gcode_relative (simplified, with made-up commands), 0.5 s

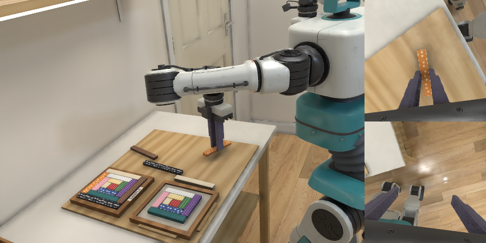R 316 -197 251, 0 0 -100, 0 -100 0, 128. L 358 234 49, 1 0 -100, -100 0 -1, 21. Camera -473 916 669, 75 -50 -43, -59 -80 -11

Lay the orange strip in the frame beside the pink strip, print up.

T2 G91 G1 X-21.5 Y95.7 Z15.3 A-0.1 B0.2 C8.1 S15.6
